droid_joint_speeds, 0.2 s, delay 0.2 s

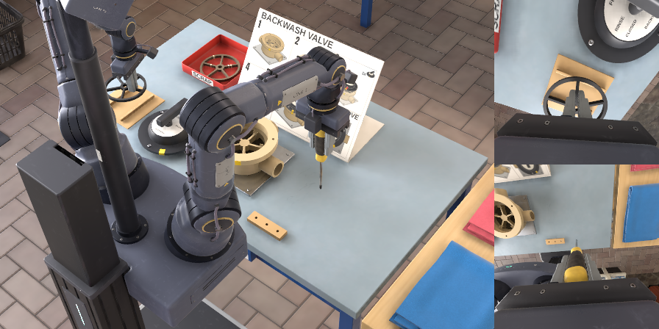R joints 35 -10 28 110 -16 77 -4, 315 -304 345, -1 0 -100, 0 -100 0, 29. L joints 39 31 6 104 -33 38 -82, 385 438 82, 0 0 -100, -95 -31 0, 4. Torso joints 566. Base. Camera -645 -980 1540, 50 47 -73, 65 -76 -5

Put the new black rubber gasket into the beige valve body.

[0.00, 0.00, 0.00, 0.00, 0.00, 0.00, 0.00, 1.00, -0.49, -0.16, -0.09, 0.25, -0.01, 0.04, 0.93, 1.00, 0.000, 0.000, 0.000, 0.00]
